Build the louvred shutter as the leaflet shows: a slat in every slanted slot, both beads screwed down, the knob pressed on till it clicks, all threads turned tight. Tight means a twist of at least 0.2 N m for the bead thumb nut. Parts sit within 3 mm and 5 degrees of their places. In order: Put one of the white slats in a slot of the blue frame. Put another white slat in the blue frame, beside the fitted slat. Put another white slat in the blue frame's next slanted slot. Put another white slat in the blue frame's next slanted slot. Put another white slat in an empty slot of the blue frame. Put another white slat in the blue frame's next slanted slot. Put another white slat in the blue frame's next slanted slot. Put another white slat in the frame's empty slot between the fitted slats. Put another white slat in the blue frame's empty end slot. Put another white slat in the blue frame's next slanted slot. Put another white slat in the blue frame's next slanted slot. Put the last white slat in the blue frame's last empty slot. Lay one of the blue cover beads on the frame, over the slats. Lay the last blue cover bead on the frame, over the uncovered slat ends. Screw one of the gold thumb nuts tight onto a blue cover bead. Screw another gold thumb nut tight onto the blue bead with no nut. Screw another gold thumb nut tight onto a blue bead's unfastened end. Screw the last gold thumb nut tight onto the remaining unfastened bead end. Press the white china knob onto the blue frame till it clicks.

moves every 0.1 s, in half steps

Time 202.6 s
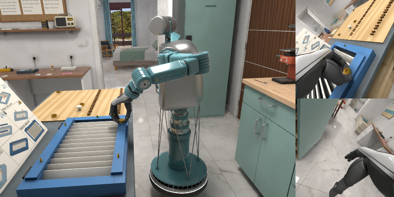C520 R506642714508600499401508514096t515488623i521606624m504606625e560534742 L471604463500600500592500462018t517471624i521437625m505438625e557546482

L500498500500612500500
L500498500500614500500
L500498500498614498500
L498498500498604498500t499489497i500508498m500504499
L500496500500584498500t500498500i500501500m500501500
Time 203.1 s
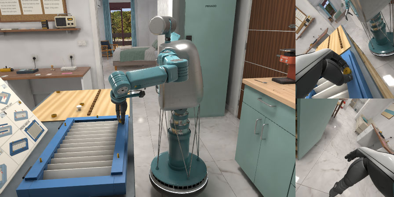C520 R506642714508600499401508514096t515488623i521606624m504606625e560534742 L471604463499600500521500402019t517471624i522436625m505438625e533553475

L500496500500558498500t500501500i500499500m500499500
L500498500498530498500t500501500i500499500m500499500
Lt499502499i500499499m500498499
Lt499502500i500498500m500497500
Lt499505500i499495500m500494500
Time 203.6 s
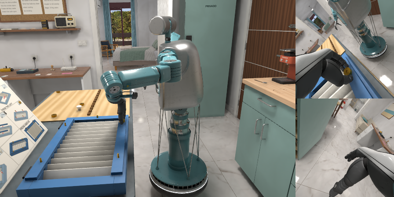C520 R506642714508600499401508514096t515488623i521606624m504606625e560534742 L471603462500600500501500400025t517474624i522433625m504435625e525553475

Lt499503500m500494500
hold
Lt499501500i500499500m500498500
L502500500
hold
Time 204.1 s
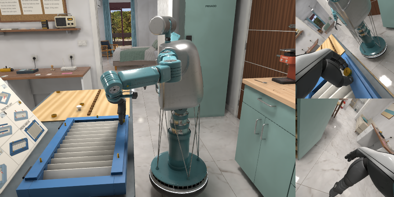C520 R506642714508600499401508514096t515488623i521606624m504606625e560534742 L471603463500600500501500400033t516477624i521429625m504430625e526553475

hold
hold
L500502500500484500500
L500502500500464500500
L502500500500432500500
L500500500500404500500
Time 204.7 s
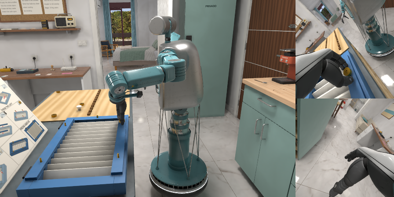C520 R506642714508600499401508514096t515488623i521606624m504606625e560534742 L471604463500600499528499404033t515477624i521429625m504430625e532552475

L502500500500388500500e609490517
L502500500502386502500
L500498500502386502500
L500500500500388502500
L500498500500402502500
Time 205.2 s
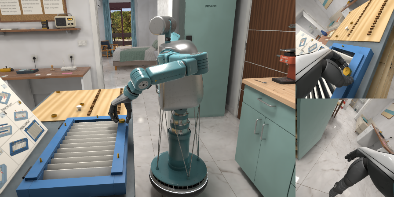C520 R506642714508600499401508514096t515488623i521606624m504606625e560534742 L471604462501600500597499474033t515477624i521429625m504430625e557545482

L500498500500418502500
L500500500500426502500e497412524
L500500500500432502500
L499498504500440502500e474430517
L499500506502444500500e491482504
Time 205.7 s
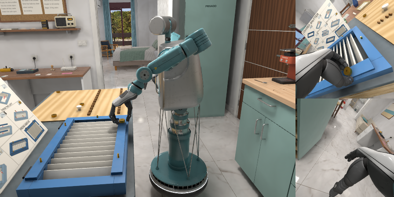C520 R506642714508600499401508514096t515488623i521606624m504606625e560534742 L471604463501600500592499539033t515477624i521429625m504430625e556523488

L500500500502440500500e508530491
L498502498500424500500e502552478
L498500498498404502500t500499500i500502500m500501500
L498498498498392502500t500496500i500505500m500504500
L498498498498388500500
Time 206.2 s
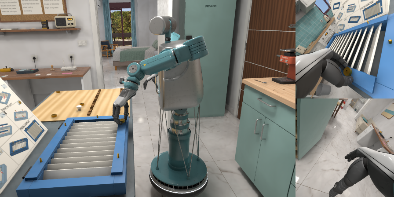C520 R506642714508600499401508514096t515488623i521606624m504606625e560534742 L471604463500600500541500591030t515476624i521431625m504431625e551532483

L500500500500404500500t500496500i500505500m500504500
L502502502500428498500t500497500i500505500m500504500
L502502500500476498500t499500500i500505500m500504500
L500502500500526498500t500502500i500501500m500504500
L502500500500568498500m500504500e556482517
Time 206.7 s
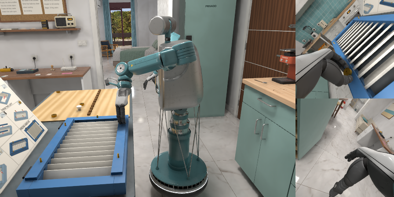C520 R506642714508600499401508514096t515488623i521606624m504606625e560534742 L471604462500600500501500600022t515474624i521436626m504437625e541535479

L502500502500594500500m500504500
L500500502500604500500m500504500
L500502502502604500500t500497500i500504499m499500500
L499502504502594500500t501489498i500509498m500502499
L499500504502576502500t501483496i499514496m500504498
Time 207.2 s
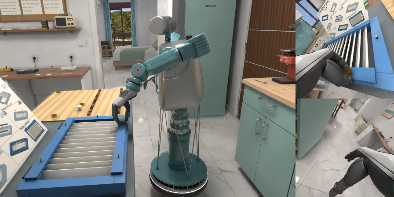C520 R506642714508600499401508514096t515488623i521606624m504606625e560534742 L471604462501600500577499563020t515473624i521435626m504440625e557528486

L500500502502564502500t502482495i499515495m501505498
L500498502500560500500i499515495m501506497
L500498500500562500500t502484495
L500500500502564500500
L500498502502568500500m500505498
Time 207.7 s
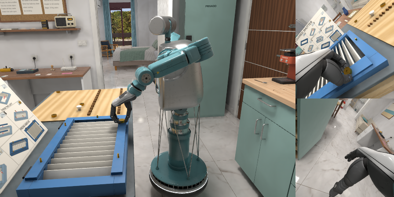C520 R506642714508600499401508514096t515488623i521606624m504606625e560534742 L471604462500600500599500511018t516471624i521436626m504440625e560535485

L502498502500580500500
L502498502500598500500
L502500502500608500500
L502498502500612500500
L502498502498612500500
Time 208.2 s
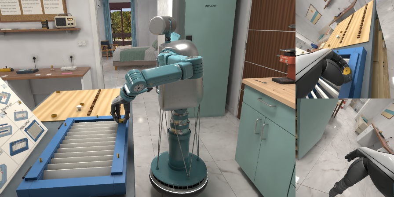C520 R506642714508600499401508514096t515488623i521606624m504606625e560534742 L471604462500600500572501431018t515471624i521436626m503440625e547551478

L502498502498612500500t501485496
L502498500500598498500t501493498i500507498m500502499
L502498500500576498500t500499500i500499500m500499500
Lt500501500
L504498501498494500500t500501500i500498500m500498500
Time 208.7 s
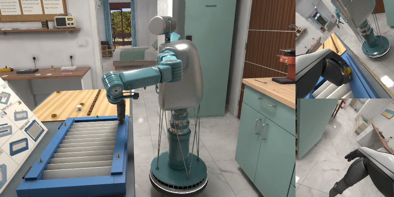C520 R506642714508600499401508514096t515488623i521606624m504606625e560534742 L470604463499600501506501400021t515473624i522434626m503439625e526553475

L504500501498450498500t500502500i500498500m500498500
L502500500498414498500t500503500i500497500m500497500
L502500498500392500500t500505500i500495500m501491500
L502500500500384502500t500503500e612488522
L502500500500384502500m501494500
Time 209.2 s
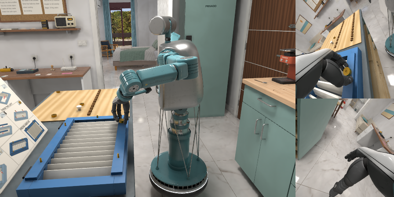C520 R506642714508600499401508514096t515488623i521606624m504606625e560534742 L471604462501600499572499431032t515477624i522430626m504431625e547550478

L500500500500384502500i499500499
L500500500502394502500
L500498500502410502500
L500498500500422502500
L498498502500430502500
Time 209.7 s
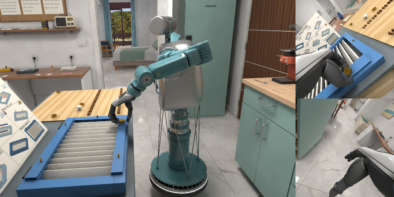C520 R506642714508600499401508514096t515488623i521606624m504606625e560534742 L471604462502600500599499513033t515477624i521430625m504429625e559533485

L497498504500440502500e467410522
L499500504500446502500e477450514
L500502502502446502500e500500500
L500500500502436502500e513542484
L498498500500416500500e495550475
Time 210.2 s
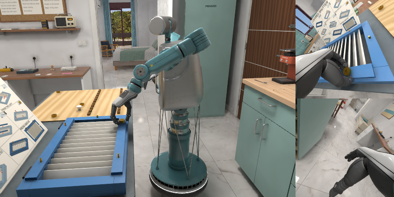C520 R506642714508600499401508514096t515488623i521606624m504606625e560534742 L471604463501600501579499562033t515477624i521430625m504429625e556525487

L498498498498398500500t500497500i500502500m500504500
L498500498498390500500t500496500i500503500m500505500
L498500500498394500500t500496500
L500500500498412500500t500496500i500503500m500505500
L502502500498444498500t500501500i500503500m500505500
